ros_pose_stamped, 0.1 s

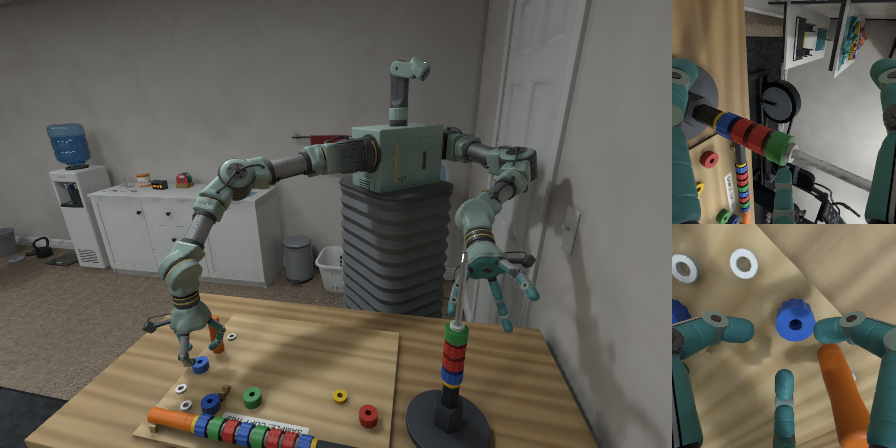R 182 -757 69, 2 -1 -100, -87 49 -2, 53, tips 0 -35 135, 30 17 135, -29 17 135. L 630 -238 273, 71 -50 -50, 64 16 75, 142, tips 0 82 147, 71 -41 147, -71 -41 147. Base. Camera 968 -763 671, -83 44 -35, 48 87 -4
right_pose: {position: {x: 0.1825, y: -0.7565, z: 0.0687}, orientation: {x: -0.505, y: 0.863, z: -0.009, w: 0.008}}
right_gripper: {position: 0.0528}
right_thumb: {thumb_x: 0.0000, thumb_y: -0.0347, thumb_z: 0.1355}
right_index: {index_x: 0.0297, index_y: 0.0173, index_z: 0.1353}
right_middle: {middle_x: -0.0293, middle_y: 0.0174, middle_z: 0.1354}
left_pose: {position: {x: 0.6297, y: -0.2381, z: 0.2730}, orientation: {x: 0.639, y: 0.585, z: 0.108, w: 0.488}}
left_gripper: {position: 0.1421}
left_thumb: {thumb_x: 0.0000, thumb_y: 0.0820, thumb_z: 0.1466}
left_index: {index_x: 0.0711, index_y: -0.0410, index_z: 0.1465}
left_middle: {middle_x: -0.0710, middle_y: -0.0411, middle_z: 0.1466}
base: {forward: 0.0000, left: 0.0000, turn_left: 0.000}

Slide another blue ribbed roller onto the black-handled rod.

right_pose: {position: {x: 0.1714, y: -0.7558, z: 0.0606}, orientation: {x: -0.505, y: 0.863, z: -0.002, w: -0.003}}
right_gripper: {position: 0.0529}
right_thumb: {thumb_x: 0.0000, thumb_y: -0.0339, thumb_z: 0.1351}
right_index: {index_x: 0.0300, index_y: 0.0173, index_z: 0.1351}
right_middle: {middle_x: -0.0295, middle_y: 0.0175, middle_z: 0.1355}
left_pose: {position: {x: 0.6300, y: -0.2382, z: 0.2730}, orientation: {x: 0.639, y: 0.585, z: 0.107, w: 0.488}}
left_middle: {middle_x: -0.0711, middle_y: -0.0411, middle_z: 0.1465}
base: {forward: -0.0002, left: 0.0000, turn_left: 0.001}
